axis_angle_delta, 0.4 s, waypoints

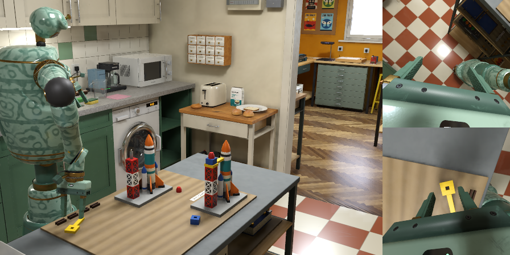R 33 -470 70, -16 -21 -96, -79 61 0, 56. L 264 443 271, 43 -25 -87, -51 -86 0, 110. Base. Camera -154 -1830 759, 42 87 -27, 90 -43 0

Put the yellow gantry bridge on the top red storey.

right position: -0.5 -0.2 -4.6; rotation: -0.12 0.39 0.91 0.4
left position: 0.0 0.0 0.0
base: 0.0 0.0 0.0
